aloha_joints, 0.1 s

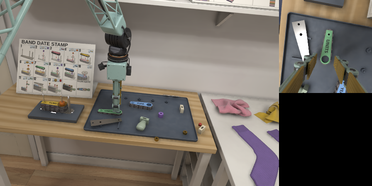R joints 21 37 104 0 38 67, 736 -276 62, 0 0 -100, 100 4 0, 56. Torso joints 23. Base. Camera -104 -395 644, 86 1 -52, 6 -100 8
[0.371, 0.651, 1.820, -0.006, 0.668, 1.168, 0.32, 0.023, 0.000, 0.000, 0.000]

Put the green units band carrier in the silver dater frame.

[0.371, 0.665, 1.825, -0.006, 0.649, 1.169, 0.32, 0.023, 0.000, 0.000, 0.000]
